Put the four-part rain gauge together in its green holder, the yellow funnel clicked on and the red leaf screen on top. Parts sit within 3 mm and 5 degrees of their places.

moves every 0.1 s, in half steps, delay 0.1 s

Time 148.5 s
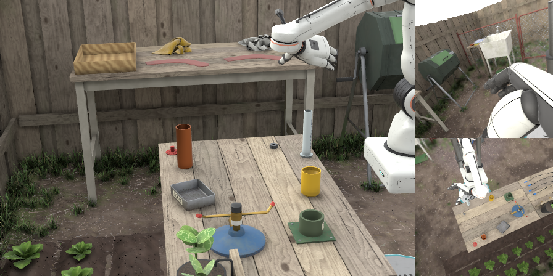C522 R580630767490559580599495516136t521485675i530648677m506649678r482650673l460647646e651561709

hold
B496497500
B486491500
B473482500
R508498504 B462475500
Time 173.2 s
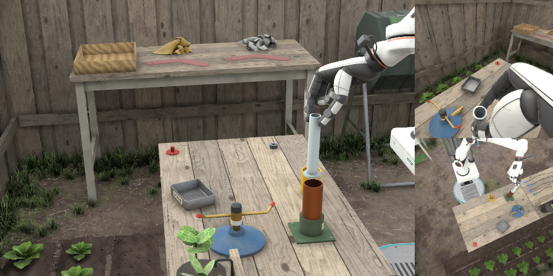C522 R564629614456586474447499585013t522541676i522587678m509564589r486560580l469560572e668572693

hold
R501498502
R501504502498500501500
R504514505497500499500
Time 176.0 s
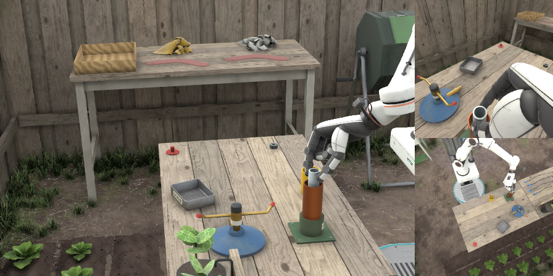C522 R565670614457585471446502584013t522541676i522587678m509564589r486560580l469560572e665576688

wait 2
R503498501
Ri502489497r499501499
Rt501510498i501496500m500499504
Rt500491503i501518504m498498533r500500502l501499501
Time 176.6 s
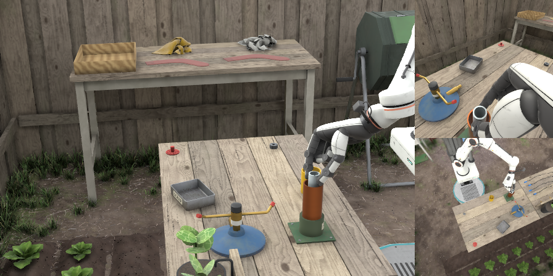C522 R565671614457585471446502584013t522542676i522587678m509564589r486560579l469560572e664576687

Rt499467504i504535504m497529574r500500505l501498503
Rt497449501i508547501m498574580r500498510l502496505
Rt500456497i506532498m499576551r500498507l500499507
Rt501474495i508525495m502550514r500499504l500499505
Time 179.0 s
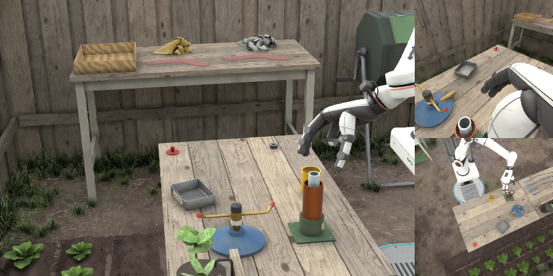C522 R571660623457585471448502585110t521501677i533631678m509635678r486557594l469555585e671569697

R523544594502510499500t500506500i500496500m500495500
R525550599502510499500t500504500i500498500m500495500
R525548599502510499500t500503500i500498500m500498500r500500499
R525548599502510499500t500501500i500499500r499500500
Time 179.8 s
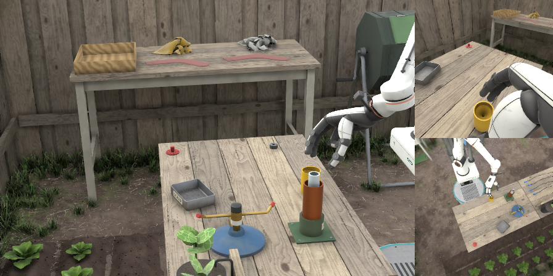C522 R579680664453585478459501591086t521513677i533620678m509621678r486557593l469555585e678563713

R510518543
R505510522
R503502508502502499500
hold
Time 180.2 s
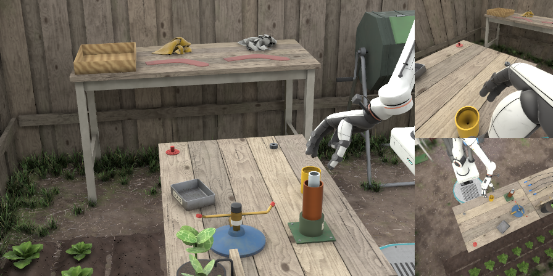C522 R581685674452585480462501592088t521512677i533621678m509621678r486557594l469555585e679563716

hold
R501500502
hold
R496508499t500505500i500496500m500495500
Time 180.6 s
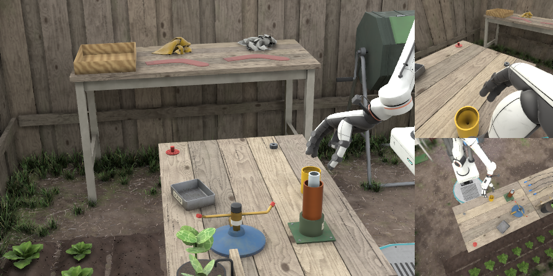C522 R581685674452586481463500593088t521512677i533621678m509621678r486557594l469555585e679563715

R486524496
R477540493t500505500i500496500m500495500
R472548490t500501500i501500500m500499500
R474546492t500509500i500495500m500495499r500500498l501501499
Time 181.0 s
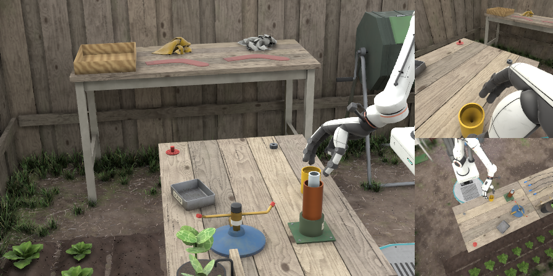C522 R578692673452586481463500593079t521517677i533617678m509616678r486557594l469555585e674565711

R479538494t500501500i500498500m500497500r500500499l501500500
R486520496t500506500i500493500m500493500
R496508499t500508500i500490500m500489500r500500501
Rt500511500i500488500m500488500
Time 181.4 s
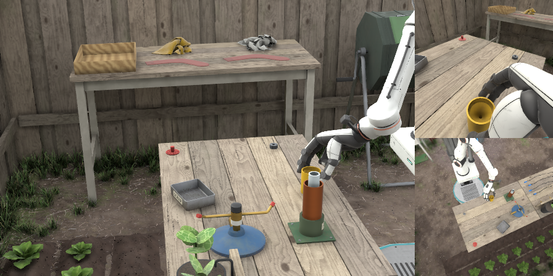C522 R573699671452586481463500593069t521521677i534612678m509611678r486557593l470555585e667568704

Rt500510500i500487500m500489500
Rt500498500i500494500m500501500
Rt500509498i499496499m500496498r500500499l500501499
Rt502525494i498491497m500490496r500500496l500501497
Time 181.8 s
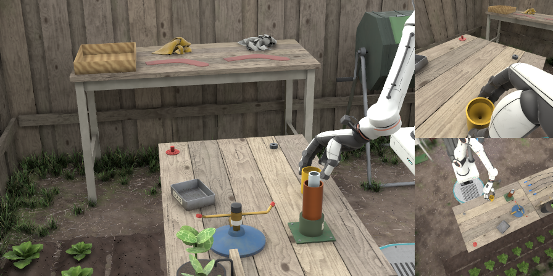C522 R574699671452586481463500593056t521525677i534601679m509603678r486557594l470555585e667568704

Rt503538490i498485496m500483495l501500496
Rt503537491i498483496m500482495r500500496l501501496
Rt503537490i498481496m499481494r500500496l501501496
Rr500500496
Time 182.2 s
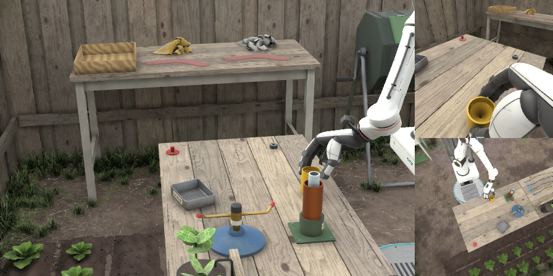C522 R574699671452586481463500593052t522529676i534602678m509602678r486557589l470556580e667568704

Rr500501496l500501497
R501486502m500481494r500501496l500501497
R501464502
R500438500r500501496l500501497
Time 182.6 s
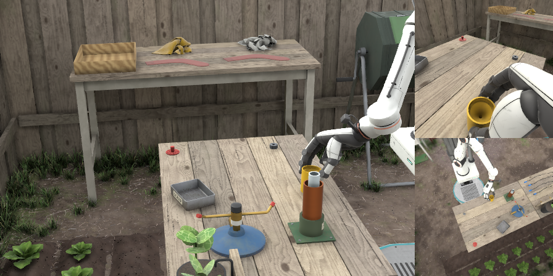C522 R573697671452586481462500593051t522529676i534602678m508602678r486558584l470558576e667568704

R501414496500498500500
R498400488
R495394478500496500500r499502498l500501498
R492396465500494500500
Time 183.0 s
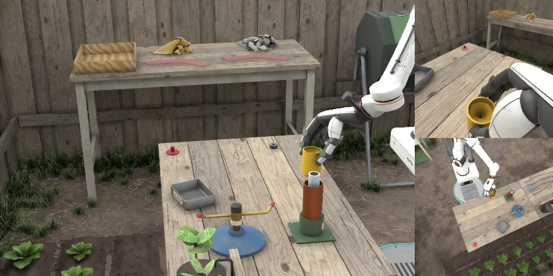C522 R573678669453586480461500592051t522529676i534602678m509602678r486558581l469559574e675564713

R491404453500492500500
R487416437500488500500t502537490r500502499
R485428423500486500500
R482442413498484501500
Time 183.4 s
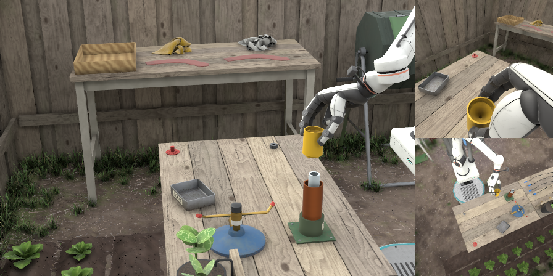C522 R571658657455586477455500589051t522529676i534602678m509602678r486561580l469560572e680562717

R480456403498482501500
R479468399498482501500
R478474396499480503500
R479480399499480503500
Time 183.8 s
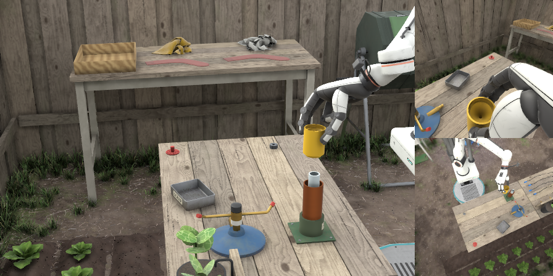C522 R568649635458586472444500583051t522529676i534602678m509602678r486561579l469560572e676565709

R481488405498482501500
R485498425496484501500
R490510451496488501500
R496512476
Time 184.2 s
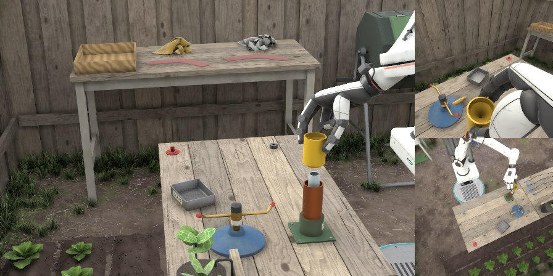C522 R565648615462586467434500575051t522529676i534602678m509602678r486561579l469560572e670569699

R499506492
hold
R501498504
hold
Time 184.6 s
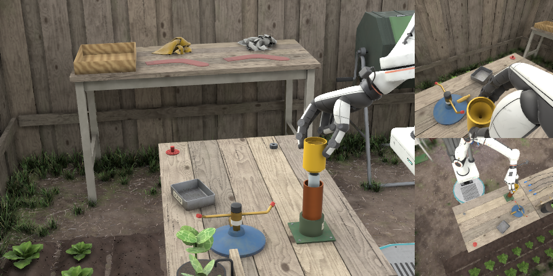C522 R564649613462586466433500575051t522529676i534602678m509602678r486561579l469560572e669570697

R501506504
R501520504503500497500
R499534504505500496500
R499542503
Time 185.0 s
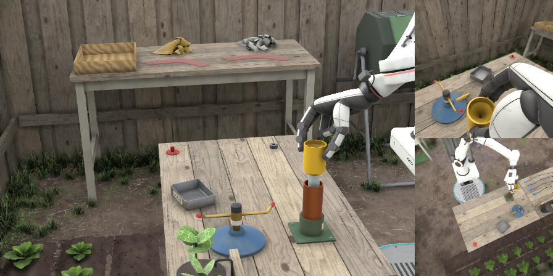C522 R564653613463587467433500574051t522529676i534602678m509602678r486561579l469560572e669570696

R501542504
R503530503
R503518503
R503506501
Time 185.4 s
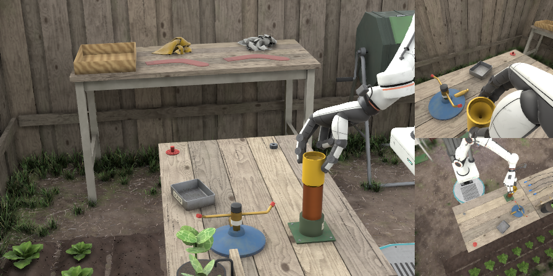C522 R564661614463587468433500574051t522529676i534602678m509602678r486561579l469560572e667572694

hold
hold
hold
hold
R501506502t503543487i498479495m500478493
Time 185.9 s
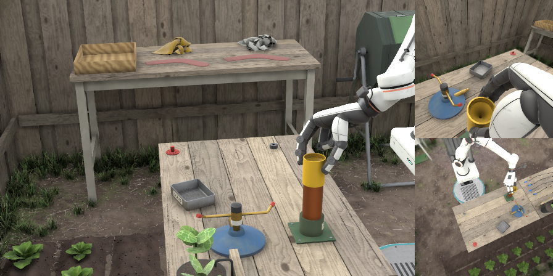C522 R564662613463587468433500574051t522529676i534602678m509602678r486561579l469560572e667572694

R501514502t504547485i498476494m499476492
R501520504t504548484
R501528504
R501534504t503548484
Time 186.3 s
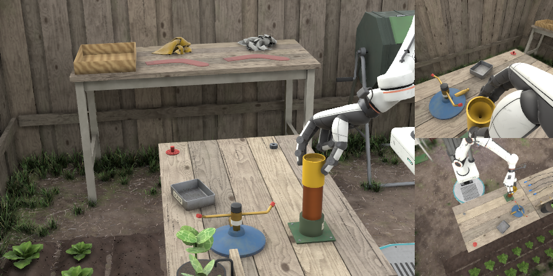C522 R564662613463587467433500574051t523529676i535601678m509602677r486561579l469560572e667572693

R501540502
R501538502
hold
R499524503
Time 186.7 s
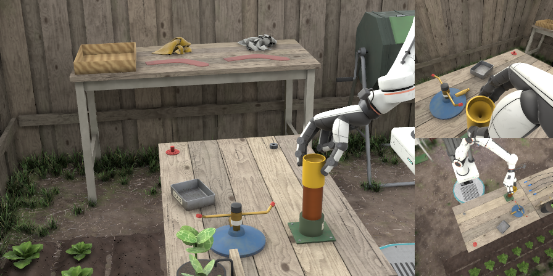C522 R564663613462586466433499574050t524530676i535601678m508601677r486561579l469560572e667572693

R499512503
R499496503t502546485
R501482502i496477494m500478493
R501472502t502544486i496478494
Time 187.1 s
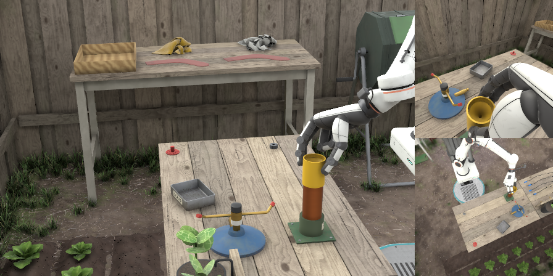C522 R564662613463587468433499574051t523529676i535601678m508601678r486561579l469560572e667572693

R501468504t503542487i497479495m500479493
R501480504t503540488m500480493
Ri498480495
R501496502t503539488
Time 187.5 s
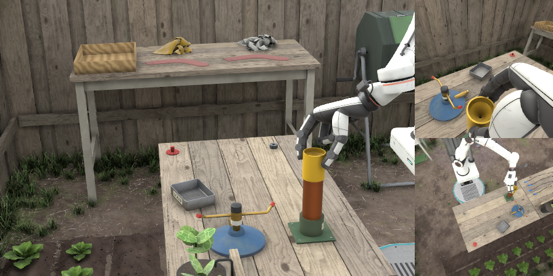C522 R564658614464587468433500574051t523529676i534601678m509602678r486561579l469560572e668571695

Rt503539489
R503498503
R503506503
R503516501t502529493i498486497m499485496
R501520502t501510498i499495499m500495499
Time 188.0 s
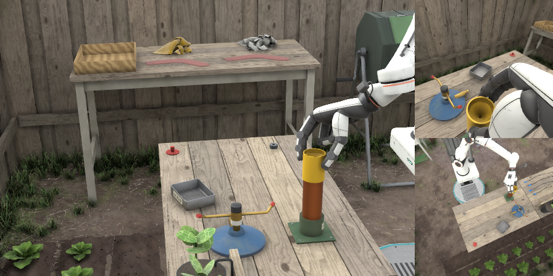C522 R564659614463587468433500575051t523529677i535601678m509602678r486561579l469560572e668571694

R501516502t500499500i500501500m500501500
R501506502t500499500i500501500
Rt500499500i500502500m500502500
Rt500499500i500502500m500502500
Rt500495500i500506500m500506500r500499502l500499502
